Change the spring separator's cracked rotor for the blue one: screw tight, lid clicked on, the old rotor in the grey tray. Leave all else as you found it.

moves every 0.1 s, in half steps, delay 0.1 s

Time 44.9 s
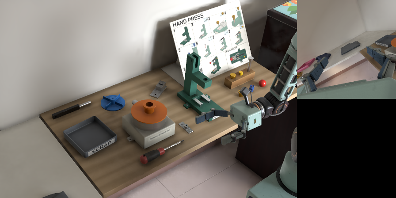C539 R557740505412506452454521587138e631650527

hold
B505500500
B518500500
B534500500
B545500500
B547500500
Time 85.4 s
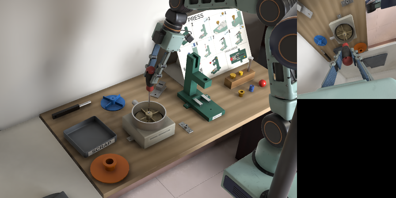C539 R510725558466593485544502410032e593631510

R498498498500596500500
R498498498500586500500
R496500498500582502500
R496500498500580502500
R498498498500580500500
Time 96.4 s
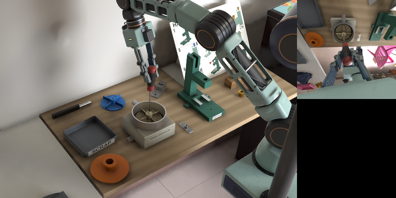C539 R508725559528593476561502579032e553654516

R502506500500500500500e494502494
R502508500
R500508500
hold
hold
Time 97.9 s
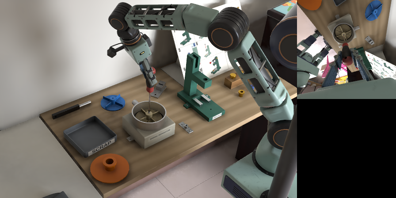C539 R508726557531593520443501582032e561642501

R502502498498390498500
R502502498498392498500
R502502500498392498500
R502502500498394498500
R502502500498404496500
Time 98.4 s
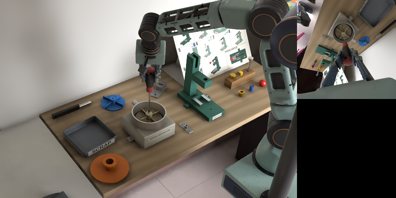C539 R509726557498593537400501492032e584630495

R502502500500412496500
R504502500500414496500
R504502502500418498500
R504502502500420496500
R502504502502420496500
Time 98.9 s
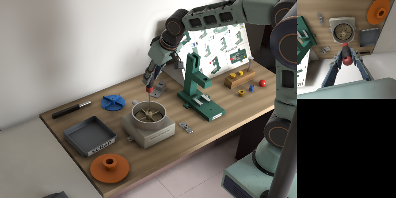C539 R510726557470593523439500421032e597627495

R502504502504420496500e498506532
R504504504504418496500
R504504506502408496500
R502504506504396496500e474520570
R500504504504390496500
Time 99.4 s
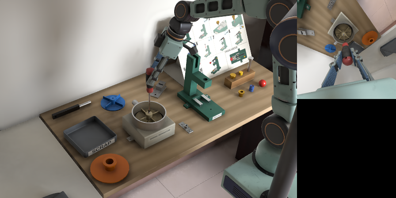C539 R510726557462592495513500401032e595629504

R502504506504390498500
R500506506504388500500
R498506504502388502500
R496506504502388502500
R496506502502388502500
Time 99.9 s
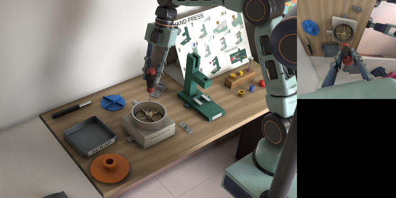C539 R510726558485593466592500461032e585640526

R496506502502390502500
R496506502500392502500
R496506500500402502500
R496506500500416502500
R498506500500434502500
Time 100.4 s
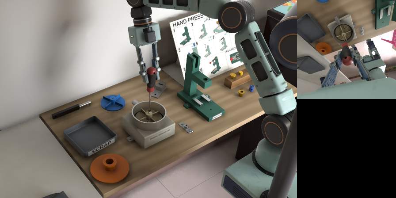C539 R509726559520593469583501557032e570653536

R498506500498452500500
R498506500498474500500
hold
hold
R500496500
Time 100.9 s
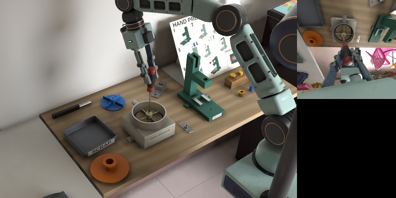C539 R509726559530593478556501583032e566655535

R500488500500502500500
R502488500500520500500
R504494502500542500500
R504498502500564500500
R502498500500580500500
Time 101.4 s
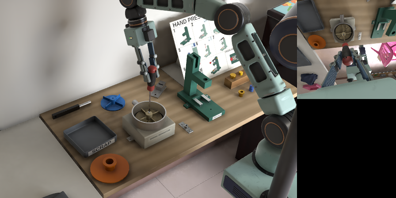C539 R509724559525593472572502569032e568654535

R504498498500594500500
R504500498500604500500
R504498498502608500500
R502498498502608500500
R502498496500610500500
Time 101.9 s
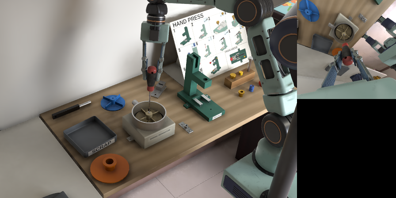C539 R510724558492593464598502482032e581644531

R502498496500610500500
R502498496500610500500
R500498496500610500500
R498498498500608500500
R496498498500604498500
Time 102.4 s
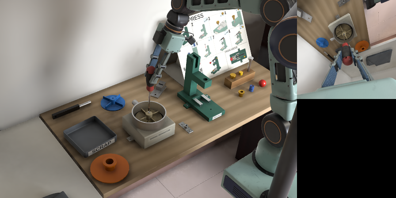C539 R510724557464593489534501406032e594631510

R496498498500594500500
R498498498500584500500
R498498498500580500500
R496500500500580500500
R494500498500580502500
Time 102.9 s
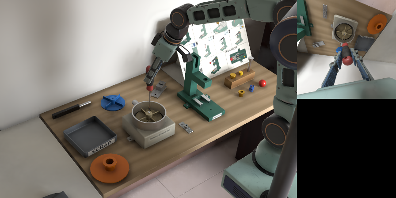C539 R510724557469593519453502412032e599627497

R496500498500582502500
R496500500500584502500
R496500502500588502500e451510508
R496500504498596500500
R496500502500606502500
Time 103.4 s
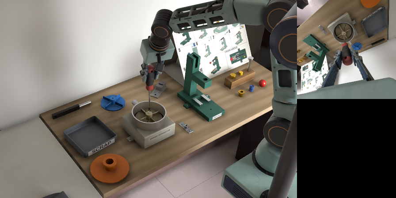C539 R509724557492593536404502472032e591629497

R498502504502610502500
R500502504500610500500
R500502504500610500500
R500502504502610502500
R502500504502610502500
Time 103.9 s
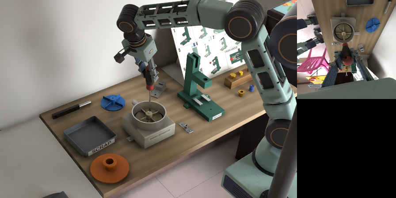C539 R508724558527593525427503569032e569638503

R502500504500610502500
R502502504500608500500
R504502502500608500500
R504502502502598500500
R504500502502582500500
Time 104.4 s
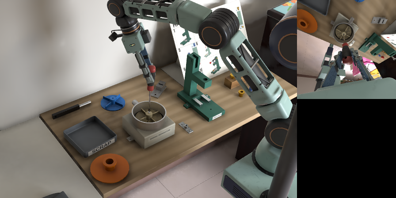C539 R508724558536593490521502598032e555651514

R502500500500564500500
R502500500500546500500e489508493
R502502500500524500500
R498502498e491504489
R500504502
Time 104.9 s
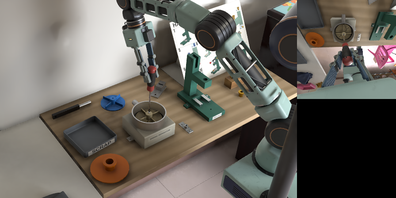C539 R509724558528593476561502579032e553654516

R500506500
R500508500
R500506500
R500506500
hold
hold
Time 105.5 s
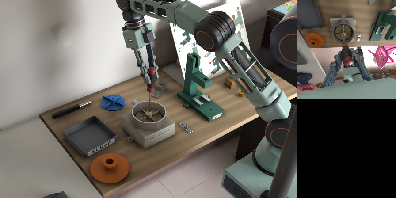C539 R509726559528593476561502579032e552654515

R500504500500482500500
R498506500500458500500
R498506498500436500500
R496504498500418500500
R498504498500404500500
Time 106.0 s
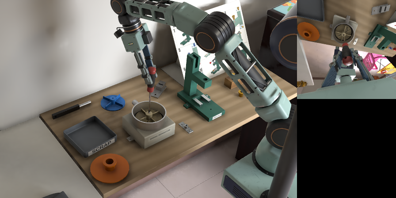C539 R508726558535593488529502596032e552653513

R498504498500394498500
R498504498498388498500
R498504500498388498500
R500504500498390500500
R500504498498390500500
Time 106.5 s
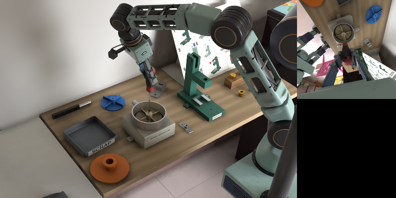C539 R508726557529593523435501576032e560643501

R500502498498390498500
R500502498498390498500
R502502498498392498500
R502502498498392498500
R502502500498402498500
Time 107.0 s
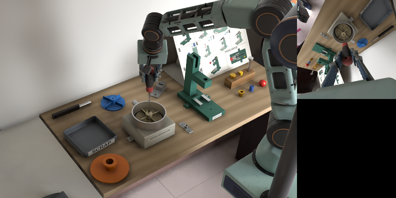C539 R509726557495593537402501483032e584630496

R502502500500412498500
R502502500500416496500
R504502500502418496500
R504504502502420496500
R504504502502422496500
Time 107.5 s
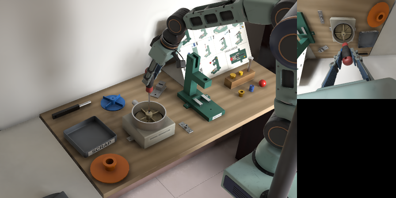C539 R509726556469593521446500416032e597627495

R502504504502422496500e498506532
R504504504502416496500
R504504504502406496500
R504504504504396496500e476518570
R502506504504390498500
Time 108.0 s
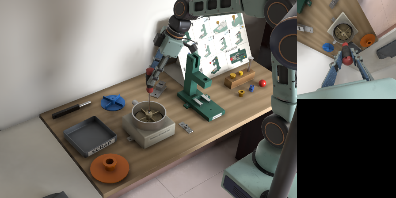C539 R510726557464593491523500403032e595629504

R501506508502388500500
R500506506504388500500
R498506504504390500500
R498506504502390502500
R498506504502392502500
